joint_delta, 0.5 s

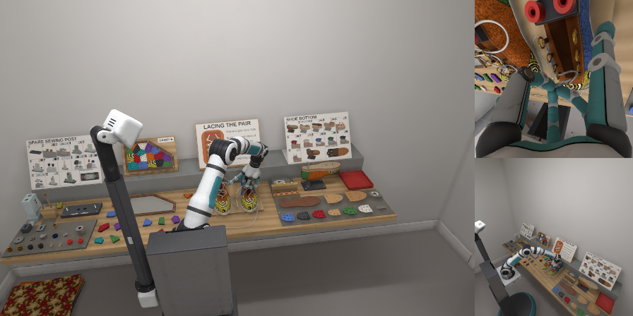R joints 35 41 81 18 70 113, 574 -269 130, 0 35 -94, -91 -38 -15, 1, tips 0 -9 133, 95 -31 143, 7 8 133, -4 3 134, -100 -32 140. Torso joints 693. Base. Camera -838 -131 1203, 85 -6 -53, -10 -99 -5

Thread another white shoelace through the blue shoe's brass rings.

R499530474504503497499t500505496i505499497m497497497r503498498l500500500 B500500500
